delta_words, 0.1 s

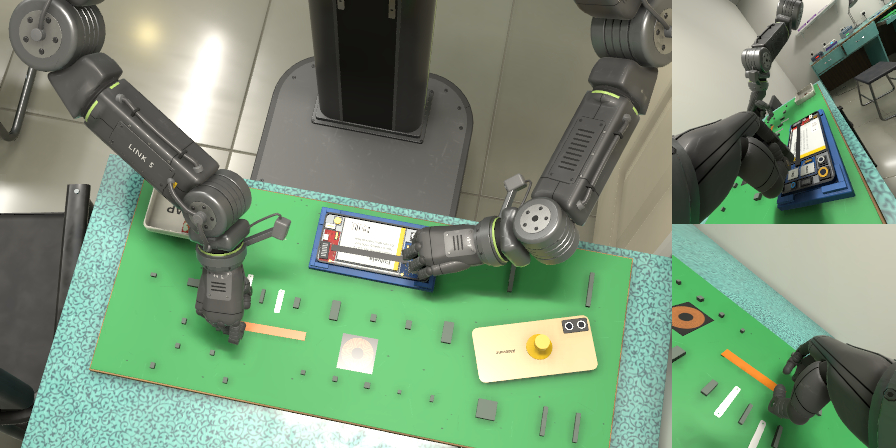R -171 1419 364, 13 99 -3, -17 -1 -99, 8, tips 15 25 91, 15 54 92, 5 36 62, -8 34 55, -18 33 50. L 69 1403 451, -38 92 7, 92 37 10, 0, tips 17 -37 67, 15 -41 105, 5 -36 63, -8 -34 55, -19 -33 50. Base. Camera 1462, -3 94 33, 100 3 0

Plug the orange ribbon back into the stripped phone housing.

R left 9 down 18 near 6 tipaway 0 close 1t500500500i500500500m500500500r500500500l501500500 L right 0t500500500i500500500m500500500r500500500l500500501
